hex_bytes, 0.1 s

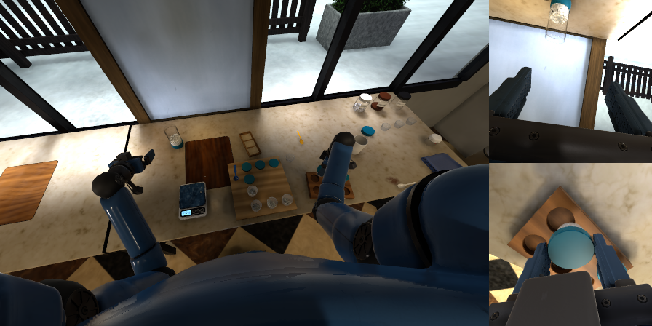R 404 783 464, 0 100 0, 57 0 82, 57. L -422 581 408, -15 53 83, -98 0 -18, 94. Base. Head -10 57. Camera 894, 0 84 54, 100 0 0

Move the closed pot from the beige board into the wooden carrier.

7BA8517FF8008008007E9800800800800800800000800800800800800
